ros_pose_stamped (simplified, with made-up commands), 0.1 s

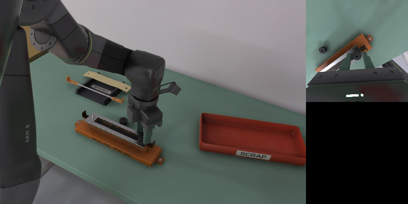R 229 -386 82, 0 0 -100, -100 -3 0, 35. Camera -251 -117 666, 66 -40 -64, -48 -88 6
pose: {position: {x: 0.2294, y: -0.3857, z: 0.0820}, orientation: {x: -0.718, y: 0.696, z: -0.001, w: 0.001}}
gripper: {position: 0.0348}

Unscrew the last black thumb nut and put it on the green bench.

pose: {position: {x: 0.2293, y: -0.3856, z: 0.0813}, orientation: {x: -0.545, y: 0.839, z: -0.001, w: 0.001}}
